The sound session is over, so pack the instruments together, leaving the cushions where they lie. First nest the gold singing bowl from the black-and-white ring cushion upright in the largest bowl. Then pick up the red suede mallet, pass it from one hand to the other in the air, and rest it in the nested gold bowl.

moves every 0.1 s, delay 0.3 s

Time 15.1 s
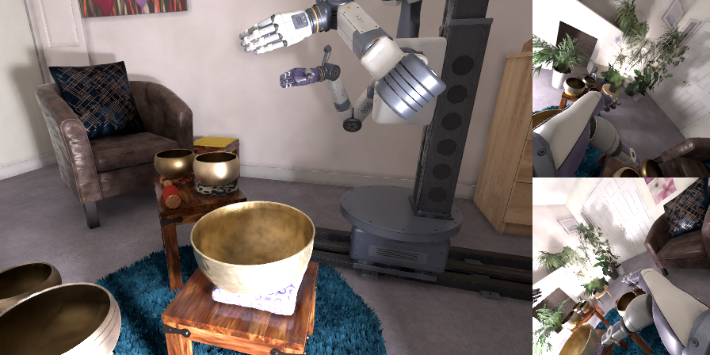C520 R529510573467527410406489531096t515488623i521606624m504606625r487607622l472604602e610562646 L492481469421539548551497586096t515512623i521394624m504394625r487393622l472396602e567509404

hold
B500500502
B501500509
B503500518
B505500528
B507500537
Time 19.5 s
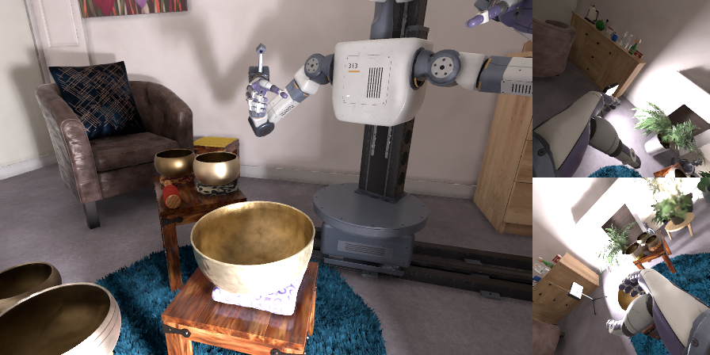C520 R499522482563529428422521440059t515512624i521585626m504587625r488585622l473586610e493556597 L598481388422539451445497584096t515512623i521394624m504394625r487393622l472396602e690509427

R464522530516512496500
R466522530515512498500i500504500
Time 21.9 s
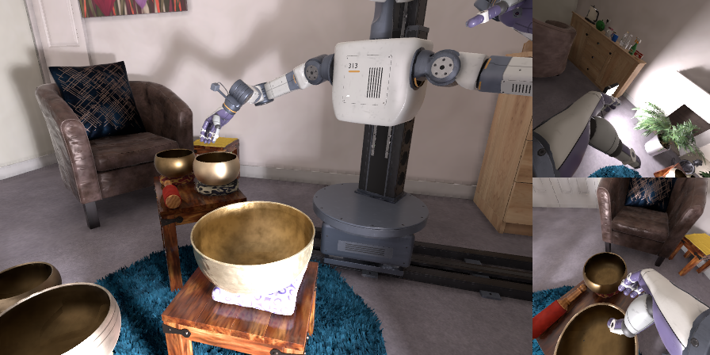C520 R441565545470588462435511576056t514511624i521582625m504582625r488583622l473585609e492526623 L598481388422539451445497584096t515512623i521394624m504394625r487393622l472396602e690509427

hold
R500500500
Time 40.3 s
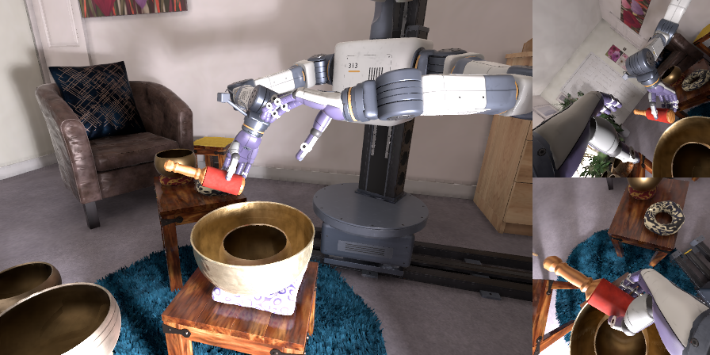C520 R474567435475571434460555573047t516516625i521578625m504578625r487578622l473575609e479520526 L506533405438576518555558441090t515506625i521401625m504401625r488400622l472400605e624511405

R523492479501482507500r501494499l499499500 L481510511488510495500
R520493481501484506500 L483509510489508495500
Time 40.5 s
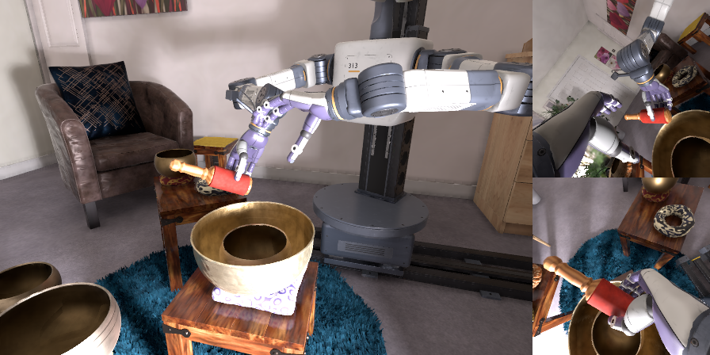C520 R479565430481570431448552568047t516516625i521578625m504578625r487578622l473575609e480519523 L502535407442580515553550432090t515506625i521401625m504401625r488400622l472400605e617509406

R518494483501486505500 L485507509491507496500
R512494488501489504500 L490505506494505497500
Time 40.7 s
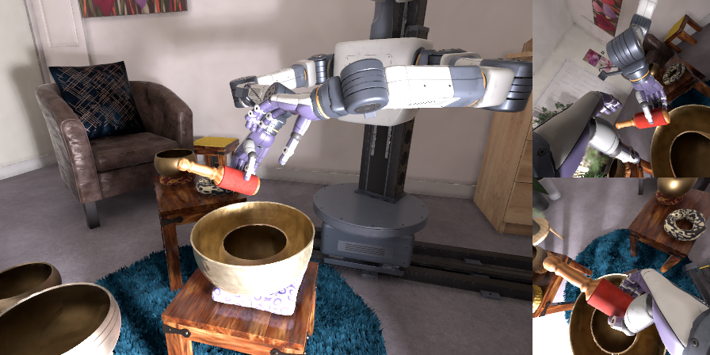C520 R484563426487570430437549561047t516516625i521578625m504578625r487578622l473575609e481517521 L498538409446583512549543424090t515506625i521401625m504401625r488400622l472400605e610507407

R509496491500492503500 L493503504495504498500
R504498496500496501500 L497502502
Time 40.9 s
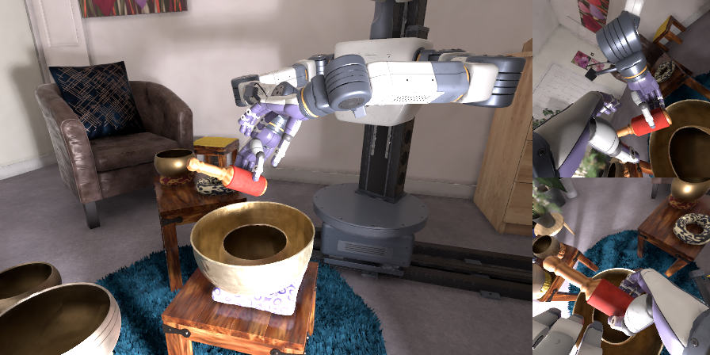C520 R488562423492570430430546554047t516516625i521578625m504578625r488578622l472575609e482516518 L495539411449586509546536419090t515506625i521401625m504401625r488400622l472400605e605505408

hold
R500499500 L500500500
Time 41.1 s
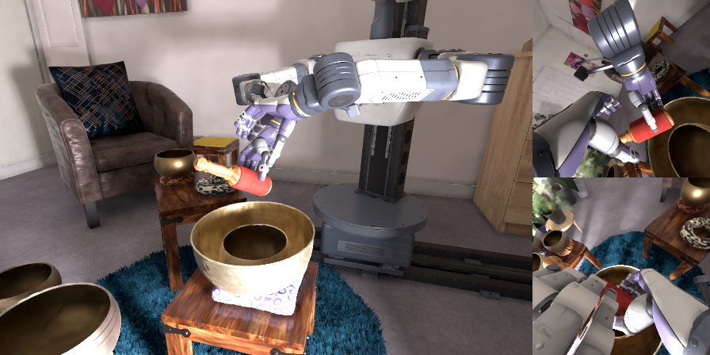C520 R490561421494571429425544550047t516516625i521578625m504578625r488578622l472575609e483515517 L494540412451587508544532416090t515506625i521401625m504401625r488400622l472400605e602505409

hold
hold
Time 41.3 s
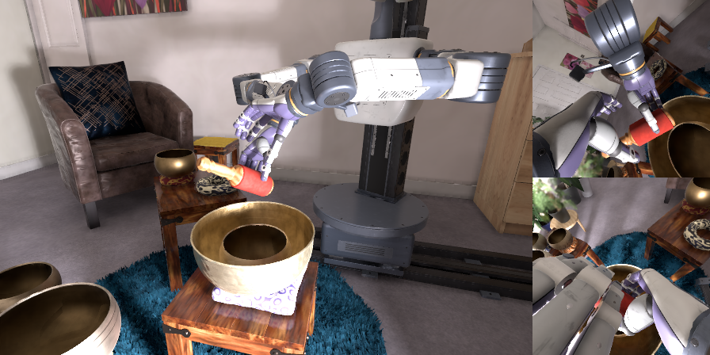C520 R490561420495571429425544549047t516516625i521578625m504578625r488578622l472575609e483515517 L493540412451587507544532416090t515506625i521401625m504401625r488400622l472400605e602504409

L496507501t500497500i500505500m500505500r500505500l500502501
Ri500479496m500489498l501498500 L491515502501499499500
L486524503502499498500t500497500i500505500m500505500r500505500
L483527503t500497499i500505500m500505500r500505500l500502501
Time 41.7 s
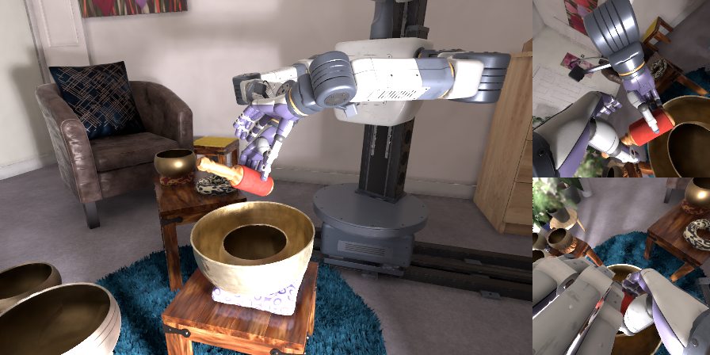C520 R490561420495571429425544549047t516516625i521578625m504578625r488578622l472575609e483515517 L493540412451587507544532416090t515506625i521401625m504401625r488401622l472401605e601505410

L484528503501500499500i500505500m500505500r500505500l500502501
L486525503t500497500i500505500m500505500r500505500l500503501
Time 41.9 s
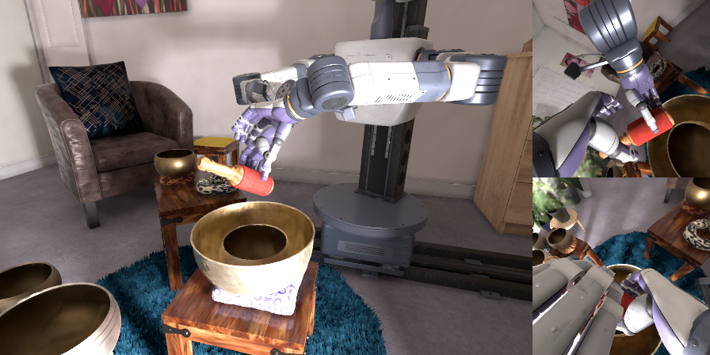C520 R490561420495571429425544549047t516516625i521578625m504578625r488578622l473575609e483515517 L491544413452587507545532416082t515503625i521406625m504405625r488405622l472402606e598507411

L489520502t500494500i500505500m500505500r500505500l500504502
L492515502t500494500i500505500m500505500r500505500l500502501
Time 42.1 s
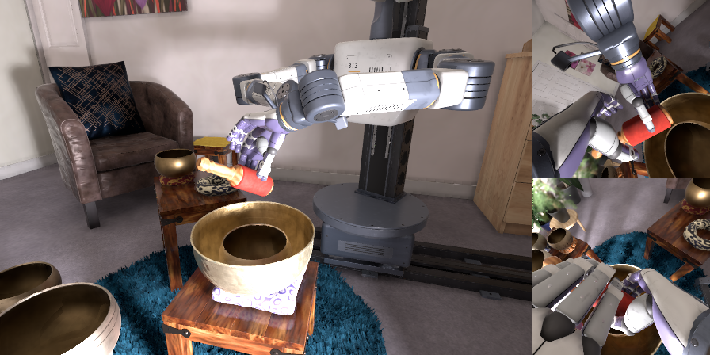C520 R490561420495571429425544549047t516516625i522578625m504578625r488578622l473575609e483515517 L487550413452588508545532417077t515501624i521409625m504408625r488408622l472403606e593510414

L496508501t500495500i500505500m500505500r500505500l500510502
Lt500495500i500505500m500505500r500505500l500507502
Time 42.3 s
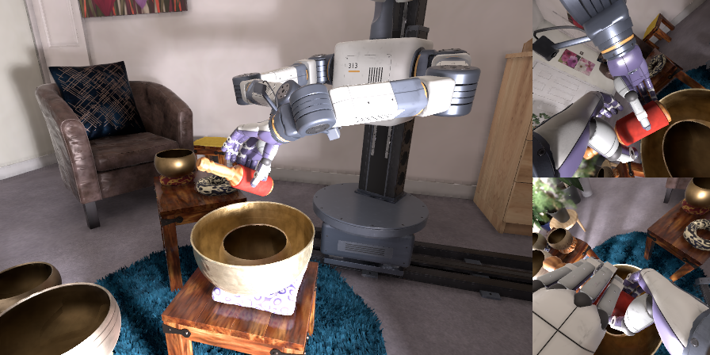C520 R490561420495571429425544549047t516516625i522578625m504578625r488578622l473575609e483515517 L485555414453588509545533417072t515499624i521412625m504411625r488411622l472406607e590513416

Lt500495500i500505500m500505500r500505500l500506500
Lt500495500i500505500m500505500r500505500l500504500
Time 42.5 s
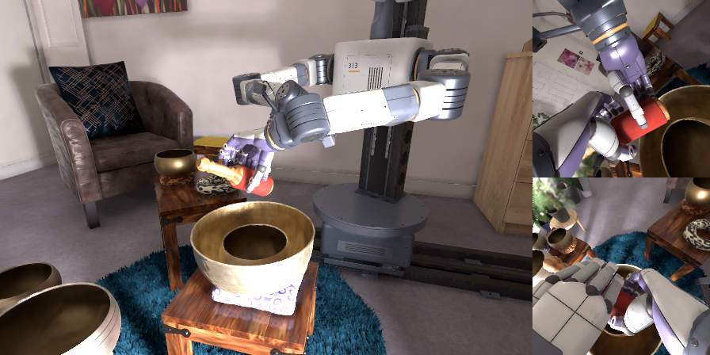C520 R490561420495571429425544549047t516516625i522578625m504578625r488578622l473575609e483515517 L483558414453588509545533417065t515495624i521415625m504415625r488414622l472407608e589514417

Lt500495500i500505500m500505500r500505500l500504500
Lt500495500i500505500m500505500r500505500l500505500
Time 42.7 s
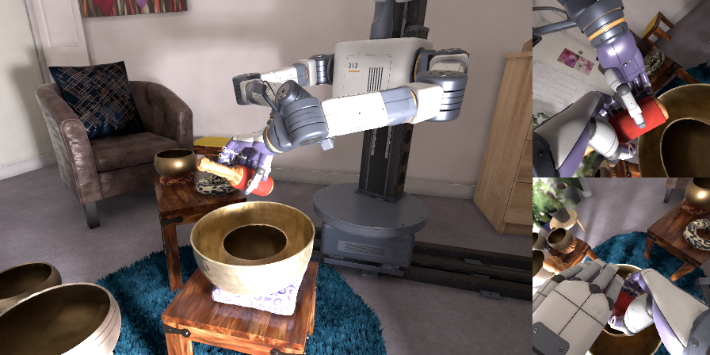C520 R490561420495571429425544549047t516516625i522578625m504578625r488578622l473575609e483515517 L483558414453588509545533417059t515492624i521419625m504418625r488418622l472414610e589514417

Lt500501500i500505500m500505500r500505500l500504500
Lt500501500i500499500m500505500r500505500l500504500
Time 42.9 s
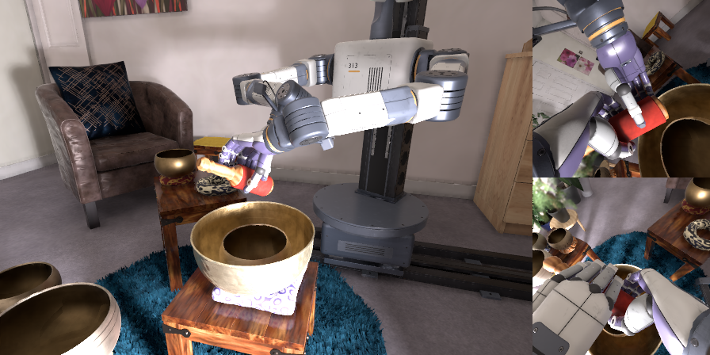C520 R490561420495571429425544549047t516516625i522578625m504578625r488578622l473575609e483515517 L483558414453588509545532417053t515489624i521422625m504421625r488421622l473417609e589514417

Lt501485499i500506499m500503499r500504500l500506500
Lt502469494i500513497m500505498
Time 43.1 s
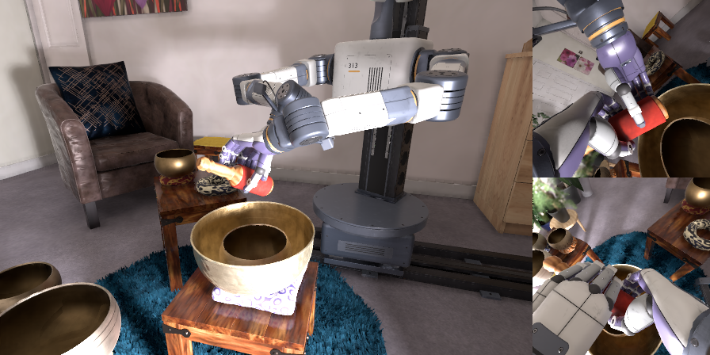C520 R490561420495571429425544549047t516516625i522578625m504578625r488578622l473575609e483515517 L483558414453588509545532417050t515489624i521424626m504424625r488425622l473421609e589514417

Lt503459489i500520495m500509497
Lt503462489
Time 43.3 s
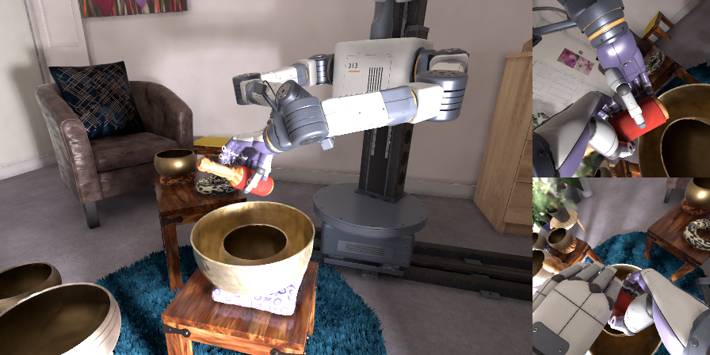C520 R490561420495571429425544549047t516516625i522578625m504578625r488578622l473575609e483515517 L483558414453588509545532417049t515489624i521424625m504425626r488428622l473424609e589514417

Lt503462489i499523495m500513497r500503500l500503500
Li499523494
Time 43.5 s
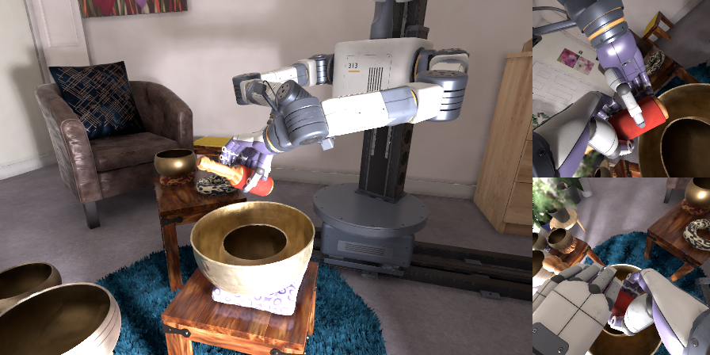C520 R490561420495571429425544549047t516516624i522578625m504578625r488578622l473575609e483515517 L483558414453588509545532417046t515485624i521424625m504424625r488429622l473426609e589514417

hold
Rt499521496i499489499m500494499r500497500l500499500
Rt500501500i500499500m500499500r500499500l499500500
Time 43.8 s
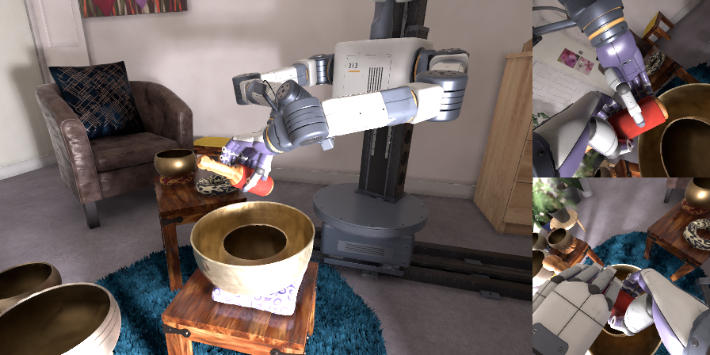C520 R490561420495570429425544549048t516516625i521579625m504579626r488579622l473575609e483515517 L483558414453588509545533417045t514485624i521424625m504424625r488432622l473429609e589514417

Rt500498500i500502500m500502500r500502500l500502500
Rt500496500i501504500m500504500r500504500l500504500
Rt500489499i500510500m500510500r500509500l500512500
Rt500485499i500516499m500515499r500515500l500515499
Rt500490500i499509500m500509500r500509500
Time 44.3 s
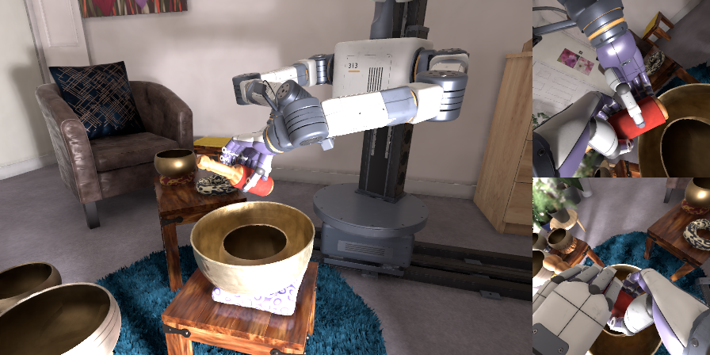C520 R490561420495571429425544549052t516514625i521581625m504580626r488580622l473576609e483515517 L483558414453588509545533417045t514485624i521424625m504424626r488432622l473429609e589514417

Rt499497500i500502500m500503500 Lt505462488m500513496
Ri500498500m500499500l500502499
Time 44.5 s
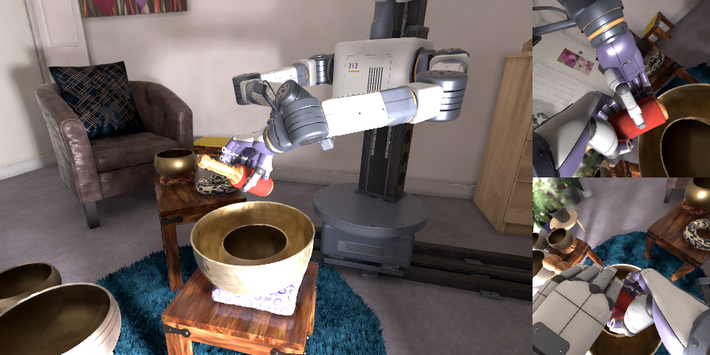C520 R490561420495571429425544549065t516507624i522587626m504587626r487586622l472585609e483515517 L483558414453588509545533417045t514485624i521424625m504424626r488432622l473429609e589514417

Rt500501500
R501496504
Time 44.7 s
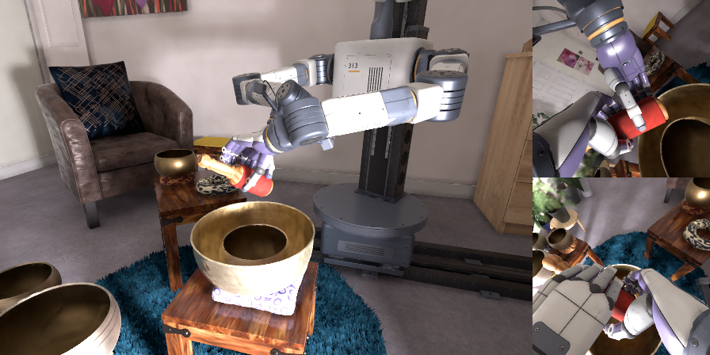C520 R490561420495571429425544549079t515500624i521594625m504594625r487593622l473592608e483515517 L483558414453588509545532417045t514484624i521424625m504424626r488432622l473429609e589514417

R501489512
R500480522
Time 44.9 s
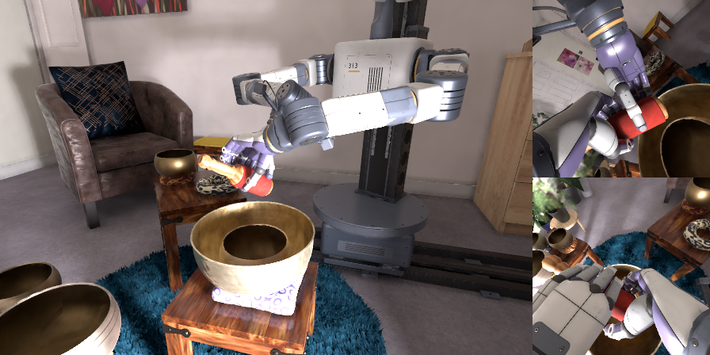C520 R490561420495571429425544549076t515501624i521593625m504593625r487593622l473592608e483515517 L483558414453588509545532417045t516484624i521424625m504425625r488432622l473429609e589514417

R497474533 L500499500
R491476542 L499502496499498500500
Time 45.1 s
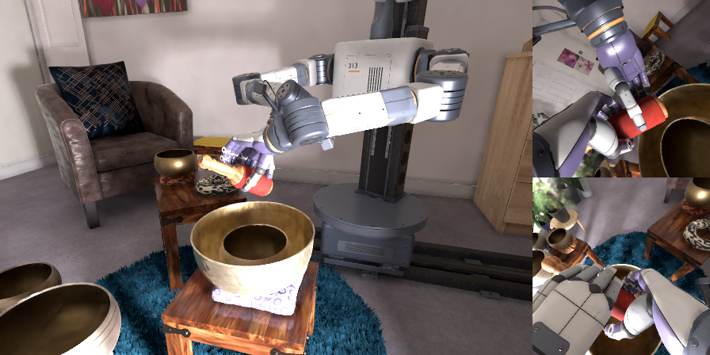C520 R491560421495571429425544549076t515501624i521592625m504593625r487593622l473591609e482515519 L483558414453588509545533417045t516484624i521424625m504425625r488432622l473429609e589514417

R482484548e477497545 L497508490497496499500
R477490549 L496516484495495498500
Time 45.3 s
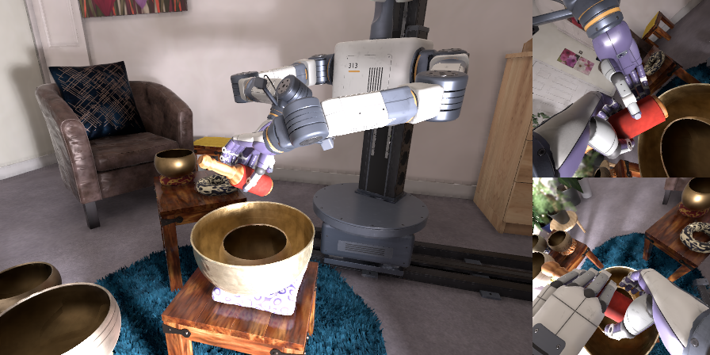C520 R490556426495571429425544549076t515501624i521592625m504593625r487593622l473591609e478512523 L483558414453588509545533417045t516484624i521424625m504425625r488432622l473429609e589514417

R477494546 L496521481492494497500
R481495538 L498522481492494497500
